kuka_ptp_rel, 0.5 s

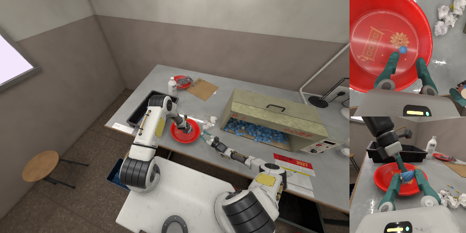R joints 46 110 43 78 51 51 -8, 491 -33 880, 41 91 1, 83 -38 40, 27. L joints 9 71 18 96 8 -12 -16, 526 88 836, 45 -21 -87, -6 -98 20, 36. Torso joints 782. Camera 14 25 1676, 57 21 -80, 34 -94 0

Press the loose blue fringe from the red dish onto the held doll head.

R: PTP_REL {A1 0.01, A2 -0.05, A3 -0.05, A4 0.01, A5 0.01, A6 0.05, A7 0.01}
R: GRIP(0.0)
L: PTP_REL {A1 -29.83, A2 7.84, A3 -30.13, A4 -18.44, A5 20.70, A6 25.73, A7 20.00}
